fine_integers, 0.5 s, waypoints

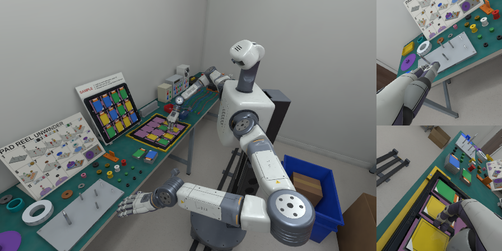R 394 -374 36, 2 0 -100, 47 88 1, 54, tips 14 6 124, 24 75 126, 7 75 125, -10 43 56, -22 42 51. L 460 400 172, 0 0 -100, -97 26 0, 29, tips 56 -104 74, 27 -144 97, 4 -153 102, -18 -145 97, -40 -124 84. Base. Camera 347 797 854, -5 -83 -55, -100 2 6
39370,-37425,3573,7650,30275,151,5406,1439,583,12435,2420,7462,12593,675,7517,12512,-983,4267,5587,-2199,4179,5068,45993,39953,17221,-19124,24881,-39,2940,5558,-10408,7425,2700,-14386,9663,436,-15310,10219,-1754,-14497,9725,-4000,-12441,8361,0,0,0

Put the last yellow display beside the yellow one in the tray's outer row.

39578,-37094,1945,7647,30276,151,3969,1532,1554,12440,2285,6836,12428,661,7235,12454,-993,4290,5581,-2085,4013,5226,45998,39959,17193,-19114,24858,43,2874,5550,-10355,7416,2704,-14377,9674,437,-15314,10214,-1743,-14411,9789,-4001,-12466,8359,-29,-44,-4
